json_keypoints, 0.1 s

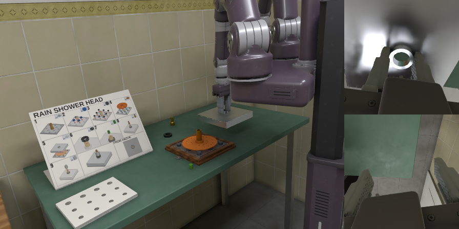R 263 -491 316, 1 0 -100, 0 -100 0, 94. L 301 -105 132, 0 -1 -100, -25 -97 1, 35. Base. Camera -255 953 510, 60 -74 -31, -79 -61 -10
{"right": {"points": [262.5, -490.3, 435.8, 263.2, -433.5, 315.7, 263.2, -547.5, 315.9]}, "left": {"points": [301.4, -104.0, 252.4, 294.0, -131.4, 132.6, 307.8, -77.8, 132.2]}, "base": [0.0, 0.0, 0.000]}

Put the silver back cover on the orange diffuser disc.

{"right": {"points": [262.4, -490.1, 435.9, 263.1, -433.5, 315.8, 263.1, -547.5, 316.1]}, "left": {"points": [312.4, -53.0, 264.6, 306.4, -74.5, 144.6, 317.7, -30.7, 144.7]}}
